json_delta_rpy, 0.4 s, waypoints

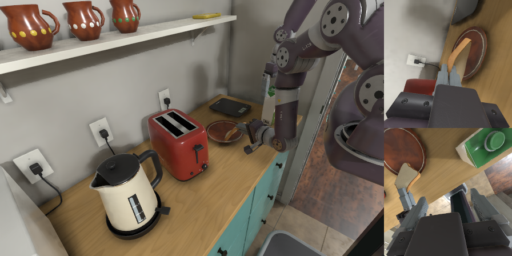R 380 -181 237, 0 0 -100, -42 -91 0, 94. L 442 -22 109, 90 -33 -28, -33 -10 -94, 7. Camera 130 616 588, 57 -60 -56, -76 -65 -7

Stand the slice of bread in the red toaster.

{"right": {"position": {"x": 0.1, "y": 0.1, "z": 0.1}, "rotation": {"roll": -0.1, "pitch": 0.0, "yaw": 0.0}}, "left": {"position": {"x": 20.1, "y": 31.6, "z": 86.2}, "rotation": {"roll": -19.6, "pitch": 13.6, "yaw": 12.3}, "grip": 0.09}}
